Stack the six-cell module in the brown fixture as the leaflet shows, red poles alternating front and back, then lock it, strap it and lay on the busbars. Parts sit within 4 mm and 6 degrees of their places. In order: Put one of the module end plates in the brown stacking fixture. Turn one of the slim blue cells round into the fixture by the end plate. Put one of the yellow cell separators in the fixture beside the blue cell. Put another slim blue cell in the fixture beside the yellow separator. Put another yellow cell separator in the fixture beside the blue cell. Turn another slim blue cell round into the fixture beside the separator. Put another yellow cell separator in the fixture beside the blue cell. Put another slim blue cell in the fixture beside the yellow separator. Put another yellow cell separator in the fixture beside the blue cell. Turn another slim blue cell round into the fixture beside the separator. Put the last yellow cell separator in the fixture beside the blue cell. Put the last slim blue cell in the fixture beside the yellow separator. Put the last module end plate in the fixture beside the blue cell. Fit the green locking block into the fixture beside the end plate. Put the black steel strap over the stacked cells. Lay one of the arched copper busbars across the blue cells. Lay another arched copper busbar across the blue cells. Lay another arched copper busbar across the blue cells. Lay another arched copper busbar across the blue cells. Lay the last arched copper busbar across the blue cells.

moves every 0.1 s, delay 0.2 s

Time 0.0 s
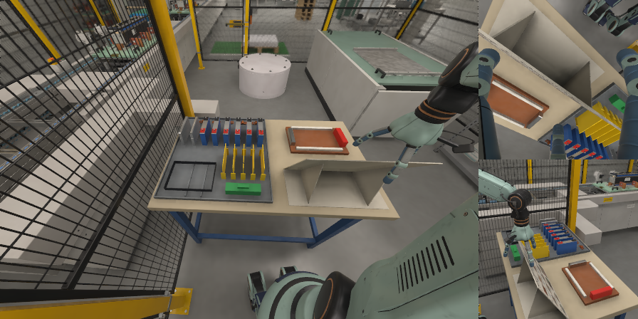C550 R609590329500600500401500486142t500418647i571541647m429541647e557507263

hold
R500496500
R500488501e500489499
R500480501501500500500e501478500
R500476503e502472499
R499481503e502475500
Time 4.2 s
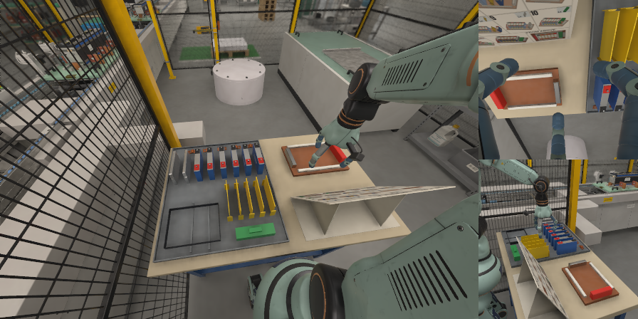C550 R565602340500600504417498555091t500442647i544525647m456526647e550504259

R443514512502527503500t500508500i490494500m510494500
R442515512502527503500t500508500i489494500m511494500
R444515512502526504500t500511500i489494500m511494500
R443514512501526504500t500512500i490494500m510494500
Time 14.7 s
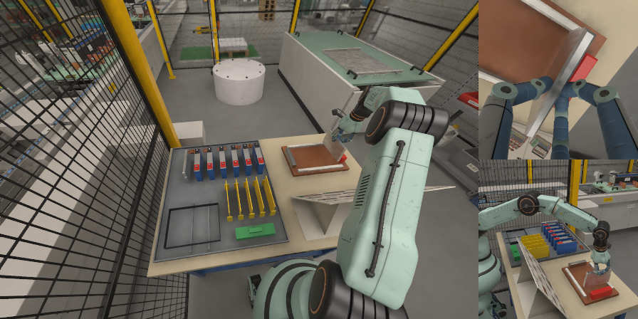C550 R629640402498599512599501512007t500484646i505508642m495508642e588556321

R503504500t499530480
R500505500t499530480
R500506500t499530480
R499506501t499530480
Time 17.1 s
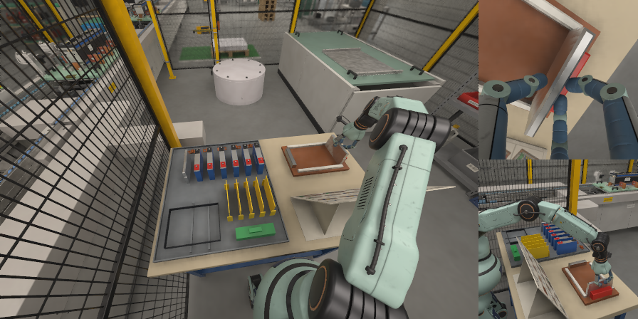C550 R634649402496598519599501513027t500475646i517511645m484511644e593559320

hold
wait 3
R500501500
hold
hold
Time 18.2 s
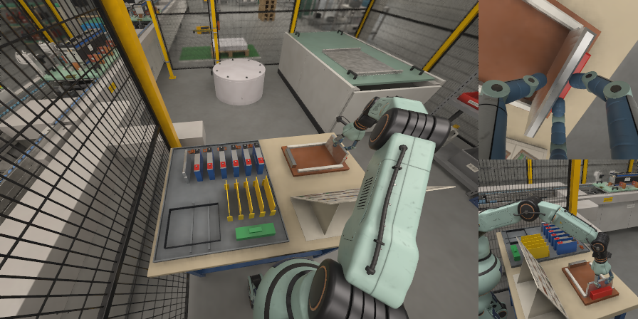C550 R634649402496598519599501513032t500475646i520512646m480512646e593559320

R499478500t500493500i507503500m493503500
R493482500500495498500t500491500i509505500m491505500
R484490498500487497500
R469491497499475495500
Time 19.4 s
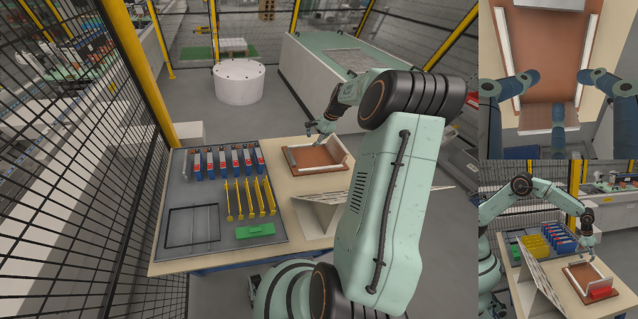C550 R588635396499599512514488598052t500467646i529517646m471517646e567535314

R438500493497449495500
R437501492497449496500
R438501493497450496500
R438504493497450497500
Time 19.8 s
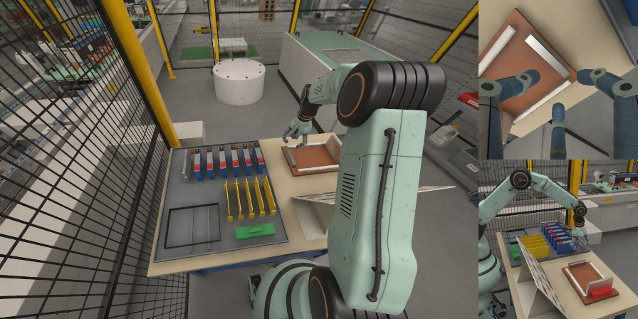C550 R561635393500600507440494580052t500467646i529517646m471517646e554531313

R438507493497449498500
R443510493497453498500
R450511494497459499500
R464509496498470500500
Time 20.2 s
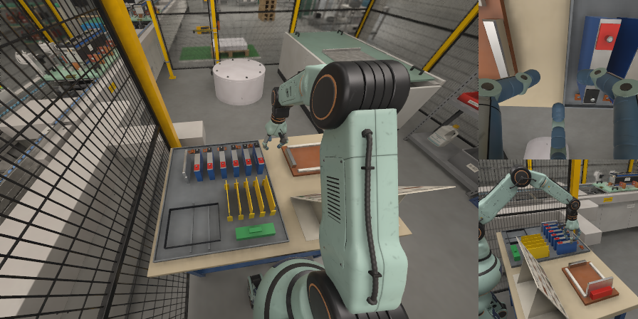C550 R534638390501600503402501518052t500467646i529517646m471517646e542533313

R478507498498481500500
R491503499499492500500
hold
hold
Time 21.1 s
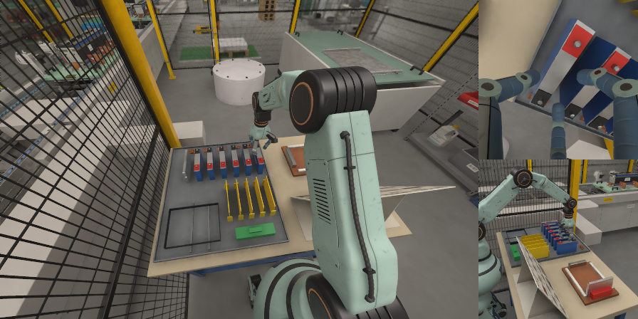C550 R523642389501600500401501487052t500467646i529517646m471517646e537535315

R499522499500499501500
R499519500500500501500
R500514500
R501507500
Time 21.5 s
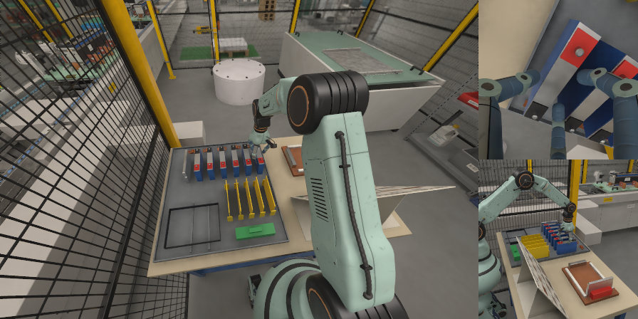C550 R523650388499600500401499486052t500467646i529517646m471517646e536538318

hold
hold
Rt500505500i496497500m505497500
Rt500511500i491494500m510494500
Ri491494500m510494500
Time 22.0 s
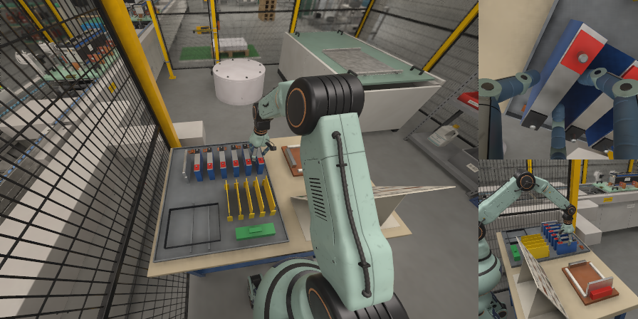C550 R523652388499600500401499486051t500467646i529517646m471517646e536539318

Rt500511500i490495500m510494500
Rt500505498i495497498m506496497
Rt500517492i481488490m519488489
R499501500t500528484i471480478m530480477
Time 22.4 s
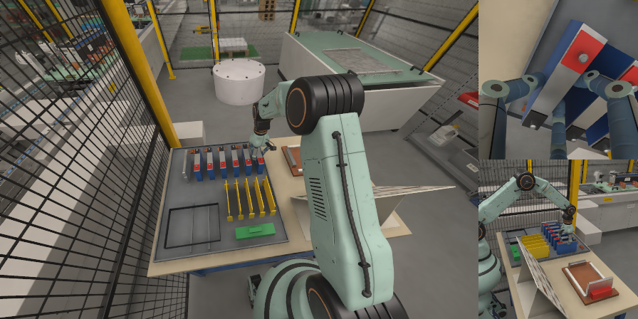C550 R523652388499600500401499486034t500474648i521513647m480513647e536539318

Rt500531482i470479476m530479476
Rt500534480i478479481m522478481
Rt500534481i486479487m514478487
Ri487478487m513477487
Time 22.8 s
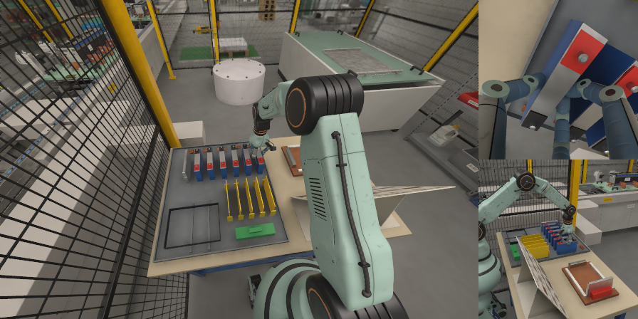C550 R523652388500600500401500486018t500475646i507511640m495511640e536539318

Rt500533481i487477486m512477486
hold
R500499500i488477486m511476486
R500492500t500534480i489476486m510476486
R501483500i490476487m509475487
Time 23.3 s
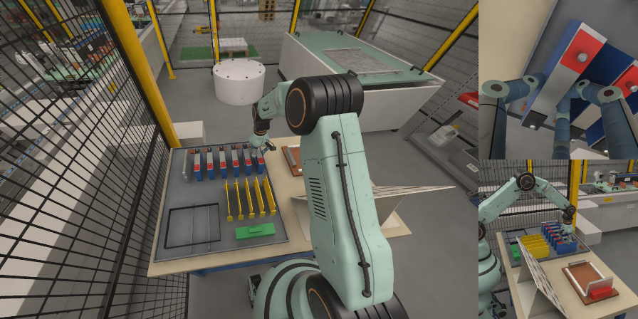C550 R523652388499600500401499486018t500474646i507511641m495511641e536539318

R507470501500502500500
R516460502500504500500i492476488m508475488
R530459503500511499500
R540468504500520498500t500535479i493475488m506474488
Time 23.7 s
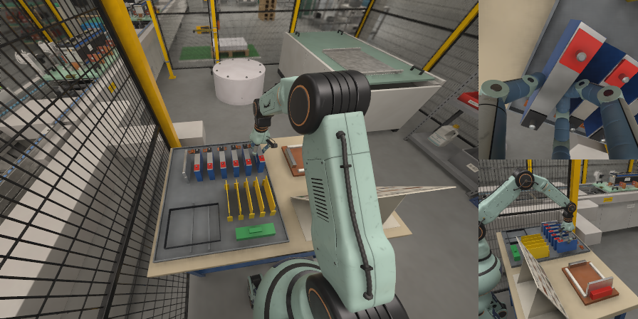C550 R525644388499600500401499488018t500474646i507510641m494510641e539534314

R543481505501533497500
R540491505502544496500i494475489m504474489
R537496504502550496500i495475489
R536497504503551496500i496475489m503474489
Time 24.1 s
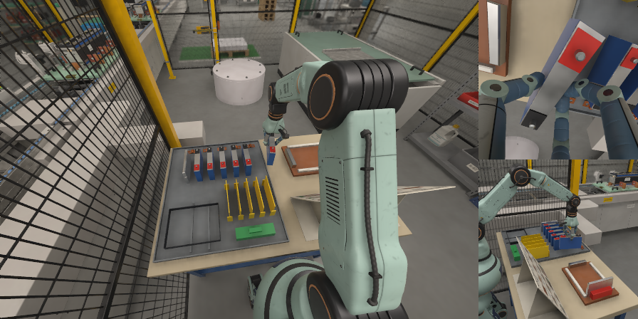C550 R542633390502600501404502527018t500473646i507510642m494510642e546531312

R537498504504552496500
R536498504504551496500
R536498504505552496500
R537498505506552496500t500537478i496475490m503475490
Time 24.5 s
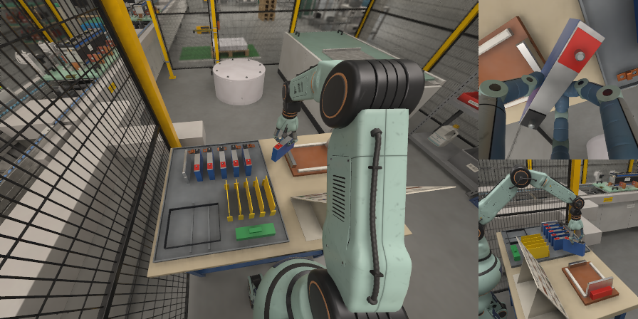C550 R558632392508600502449503586017t500473647i507509642m494509642e551532313

R536498504507551496500
R536498504508551496500
R536497504509551496500
R537498504510552497500
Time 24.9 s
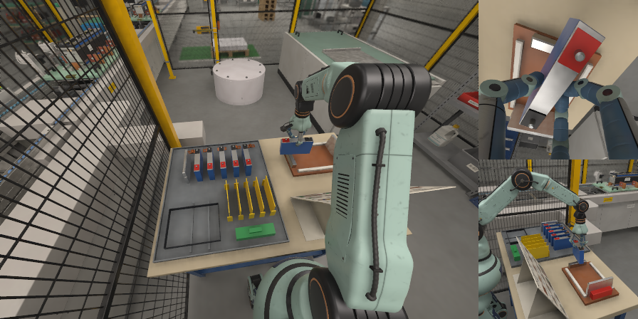C550 R574633394515599502524495597017t500473647i507509642m493509642e556534315

R541500504511550497500
R547503505511549497500
R549507506510539497500
R548510506508528498500t500538477i497475490m503475490
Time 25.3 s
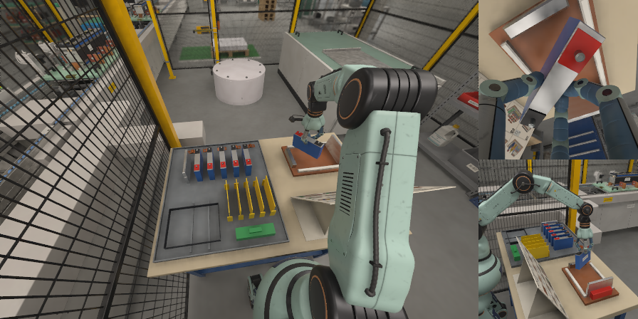C550 R592633396522598502583480552017t500472647i507509642m493509642e563537317

R536509504505517498500
R522505502502509499500
R508501500501504500500
R501498500
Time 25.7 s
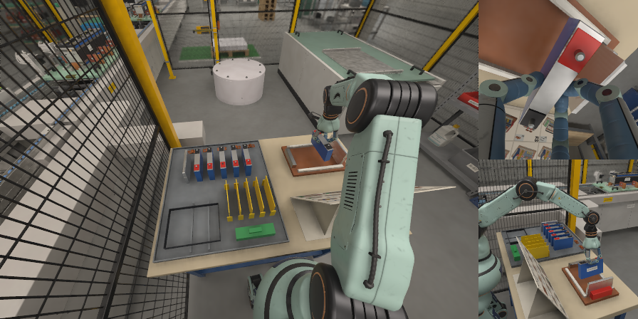C550 R609638398525597503596475515017t500472647i508509642m493509642e570544320

hold
hold
R511498500500499499500
R522499501500500498500
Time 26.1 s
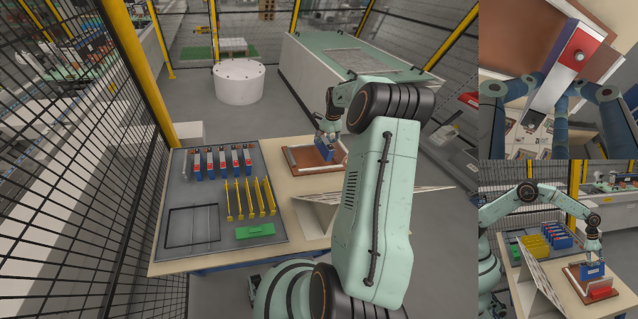C550 R611638398525597503596475513017t500472647i508509642m493509642e571544320

R526502502t500539476i497476490m502476491
R521504503
R513506502
R505508500
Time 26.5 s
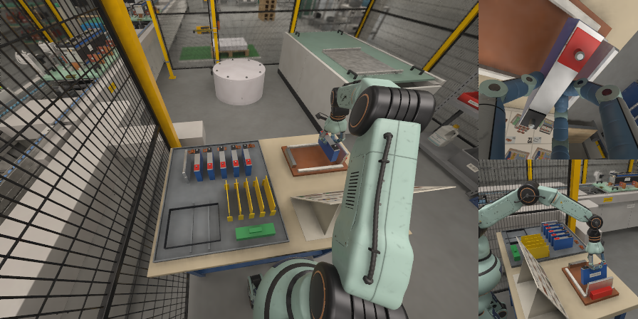C550 R620640399527596503596473513017t500472647i508509642m493509642e575548322

R501510500
R502511500
R505508500
R507503501
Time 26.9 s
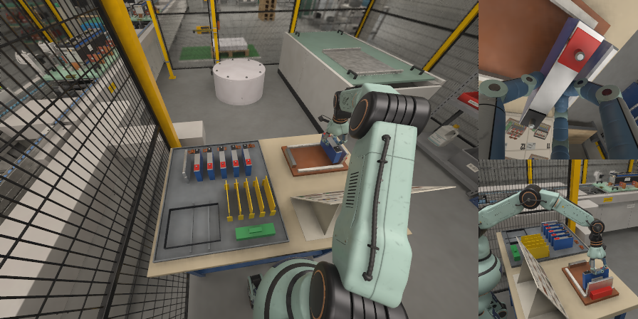C550 R622644400527596503595473513017t500472647i508509642m493509642e577551323

R507500501
R506499500
R503499500
R501502500t500531484i496483493m503482493
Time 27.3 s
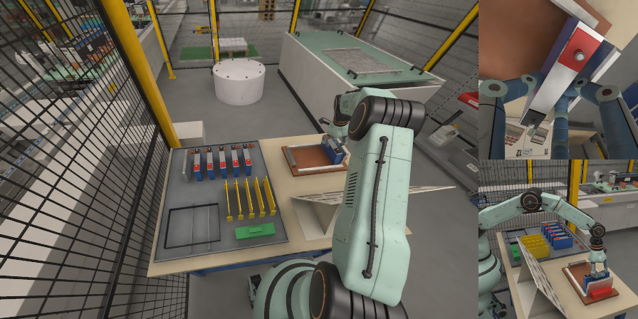C550 R625647400527596503595473513017t500472647i508509642m493509642e578553324

Rt500511496i498495498m502495498
Rt500499500i501500500m499501500
Rt500497500i503501500m497501500
Rt500496500i505502500m495502500
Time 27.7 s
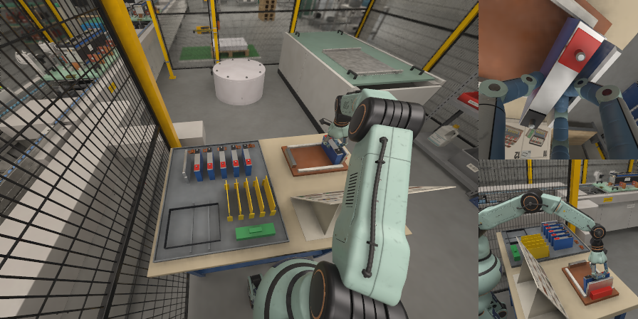C550 R626648400526596503596473513019t500471647i508509643m493509642e579554324

Rt500495499i515505502m484506502
Ri517506503m482506503
Rt500500499i513504503m487504503
Rt500505500i506502502m493501502
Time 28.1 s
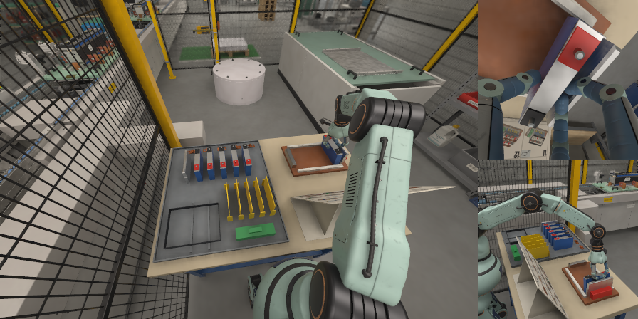C550 R626647400527596503595473513034t500466646i516512644m485513643e579554324

Ri503501502m496501502
Ri503501502
Rm497501502
Ri502502501
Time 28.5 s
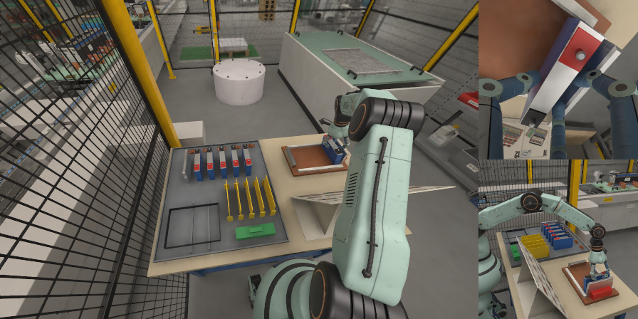C550 R626647400527596503595473513043t500469646i525514646m475514646e578554324

Rm498502501
R500499500500500499500
R499496500500500498500
R500494500501500496500i501503500
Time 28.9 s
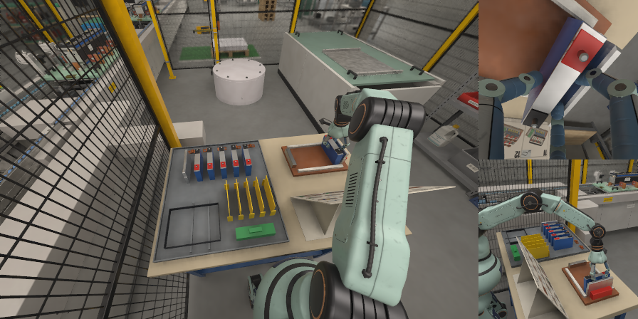C550 R626647400527596503595473513044t500470646i526514647m473514647e578554324

R501493500501500495500m500502500
R502493500500500496500
R503494500i500501500m501500499
R503493501i499499500
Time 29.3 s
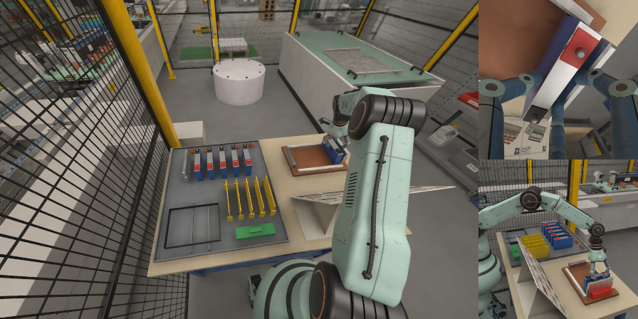C550 R626645400532594504594467513046t500470646i527516647m473516647e577551324

R502491501m502498499
R500488500500500501500i499498500m501499500
R498485499
R494486497500500502500t500511500i490494500m509494500
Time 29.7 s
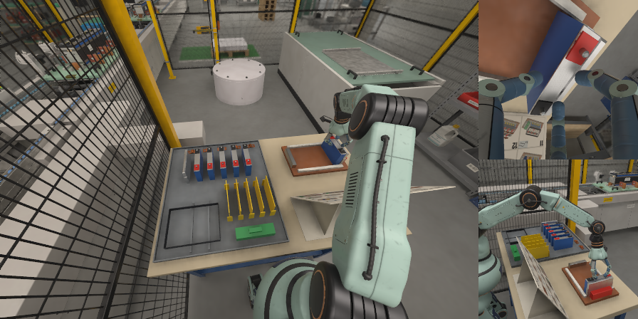C550 R627642400533594503593467513045t500470646i527516647m473516646e577551323

R489492493t500504499i494497498m505497498
R481495487499500502500t500514495i482489492m518490492
R469495478499500504500t500504500i496497500m504498500
R458494470500500505500t500501502i499499502m500500502
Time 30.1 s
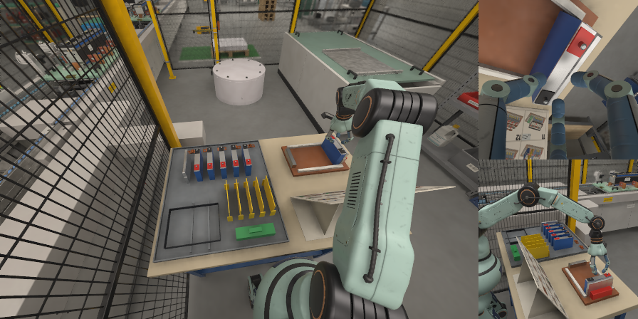C550 R623637398531595504594469513031t500476646i520512646m480512646e574544320

R451495465499500505500t500499503i503502504m497502504
R449497463499500506500t500505498i492496497m507496497
R449500463499500506500t500517492i479488487m521488488
R448501463498500506500t500500501i501501501m499500501
